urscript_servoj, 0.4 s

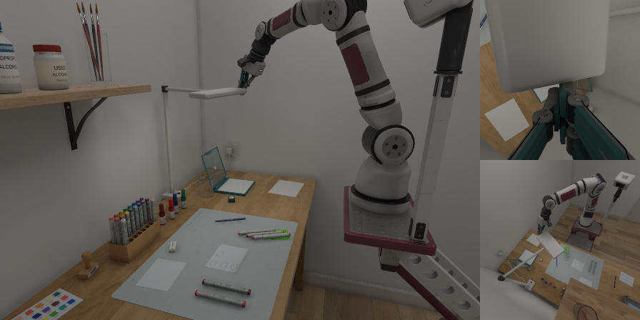R joints -13 20 -54 90 28 51 68, 755 -271 1290, 46 -20 -87, 78 -37 50, 0. Torso joints 477. Camera 360 958 1384, 30 -91 -29, -95 -31 0
servoj([-0.2348, 0.3428, -0.9450, 1.5719, 0.4884, 0.8836, 1.1811])
rq_move(255)
set_torso([0.477])

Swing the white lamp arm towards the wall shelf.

servoj([-0.4392, 0.2741, -0.9443, 1.6409, 0.4215, 0.8417, 1.2168])
